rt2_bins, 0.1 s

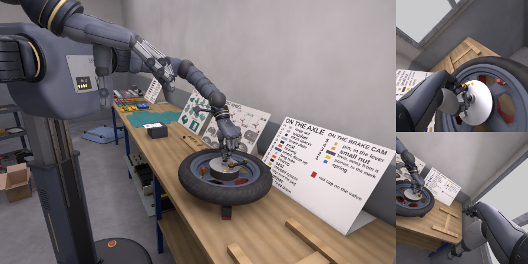R 469 -241 459, 21 15 -97, 79 55 26, 96, tips 15 -11 124, 21 103 125, 4 105 126, -13 105 122, -28 103 103. L 560 190 163, 2 -3 -100, -69 73 -4, 13, tips 15 -27 125, 15 -67 125, 7 -43 74, -10 -40 66, -22 -39 59. Base. Camera 694 -568 523, -29 89 -34, 95 32 2

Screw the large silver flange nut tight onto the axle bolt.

0 128 128 128 128 128 128 0 128 128 128 128 128 128 128 128 128 128 128 128 128 128 128 128 128 128 128 128 153 221 128 128 128 128 128 128 128 128 128 128 128 128 128 128 128 128 128 128
